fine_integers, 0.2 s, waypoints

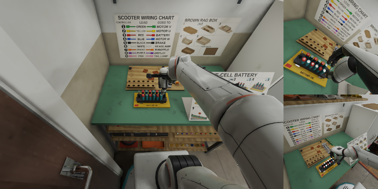R 494 -1 142, 2 -1 -100, 100 -10 3, 28, tips 21 42 177, 34 92 178, 9 91 178, -14 57 94, -31 55 85. Base. Camera 18 152 635, 66 -3 -75, -5 -100 0
49379,-147,14179,23065,20941,138,2844,2124,4169,17703,3381,9150,17781,861,9134,17805,-1387,5702,9353,-3054,5529,8476,0,0,0

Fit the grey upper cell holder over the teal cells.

49386,-109,14446,23071,20969,91,2885,2145,4178,17705,3312,9181,17847,864,9121,17808,-1395,5682,9276,-3033,5516,8510,10,13,0
